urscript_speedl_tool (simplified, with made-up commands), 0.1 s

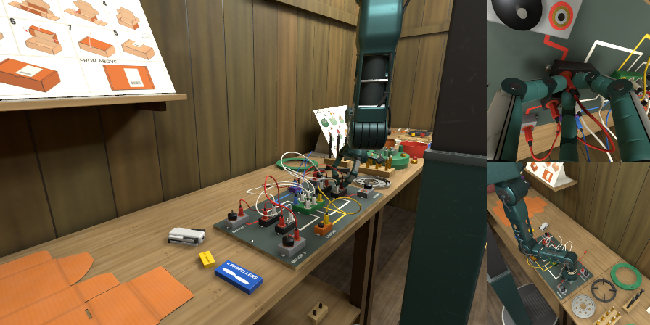R 348 342 916, -39 88 -27, -72 -47 -51, 11, tips 0 -12 148, 13 7 151, -13 7 151. Base. Camera 396, -1 27 96, 100 3 0

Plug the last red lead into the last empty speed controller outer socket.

speedl(in_tool([-0.001, 0.016, -0.030, 0.00, 0.00, 0.00]), a=5)
rq_move(241)
set_thumb([0.000, 0.000, 0.000])
set_index([0.001, 0.002, -0.009])
set_middle([0.000, 0.000, 0.000])
set_base([0.000, 0.000, 0.00])
